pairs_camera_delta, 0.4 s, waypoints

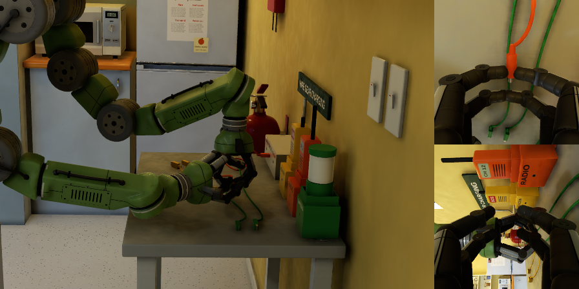R 39 67 1487, 74 -15 66, -4 97 26, 28, tips 19 -22 146, 18 22 146, -18 22 147, -18 -22 147. L 37 107 1610, -3 97 25, 96 -4 27, 4, tips 18 15 130, 18 -6 130, -18 -6 131, -18 5 131. Base. Camera 552, 3 -97 -26

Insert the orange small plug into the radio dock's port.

R: position x=-27 y=-1 z=+36 rotation rx=+0.4 ry=-11.2 rz=-2.8 grip=-1 index index_x=+0 index_y=+0 index_z=+0 middle middle_x=+0 middle_y=+0 middle_z=+0 ring ring_x=+0 ring_y=+0 ring_z=+0 | L: position x=+51 y=-35 z=-10 rotation rx=+1.7 ry=-43.4 rz=-11.6 grip=-4 thumb thumb_x=+1 thumb_y=-16 thumb_z=-10 index index_x=+0 index_y=+24 index_z=-18 middle middle_x=+0 middle_y=+25 middle_z=-20 ring ring_x=+0 ring_y=-24 ring_z=-20 | base forward=+0 left=+0 turn_left=+0.0
